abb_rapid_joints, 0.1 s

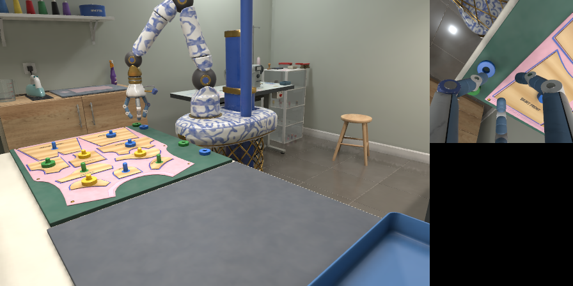R joints 31 7 -3 135 2 36 -46, 321 -175 83, 3 -1 -100, 98 17 3, 53, tips 0 -34 147, 30 17 146, -30 17 147. Torso joints 478. Base. Camera 910 1082 386, -61 -73 -32, -76 65 -3
MoveAbsJ [31.2,7.5,-3.3,134.6,1.7,36.3,-45.8], vmax, fine, tool0;
g_MoveTo 52.7;
Set_thumb [0.0,-34.1,146.9];
Set_index [29.8,17.5,146.5];
Set_middle [-29.8,17.2,146.8];
Set_torso [478.2];
Set_base [0.0,0.0,0.0];

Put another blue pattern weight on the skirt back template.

MoveAbsJ [34.3,7.5,-4.7,137.5,0.8,33.6,-54.0], vmax, fine, tool0;
g_MoveTo 52.8;
Set_thumb [0.0,-34.2,146.9];
Set_index [29.9,17.5,146.4];
Set_middle [-30.1,17.3,146.9];
Set_base [0.0,-0.1,0.0];
